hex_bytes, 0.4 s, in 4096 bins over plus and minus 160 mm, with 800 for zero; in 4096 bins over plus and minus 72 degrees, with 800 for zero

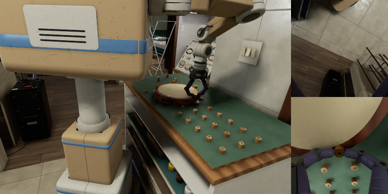R 268 352 838, 0 100 0, 97 0 23, 15, tips 0 -17 130, 0 15 131. L -468 285 903, 0 100 0, -62 0 -79, 126, tips 0 101 126, 0 -101 129. Base. Camera 1290, 1 40 92, 100 -3 0

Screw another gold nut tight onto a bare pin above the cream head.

8037FD8077FF7FDCC4FF38008CC7828006F3736800800800800800800000800800800800800800800800800
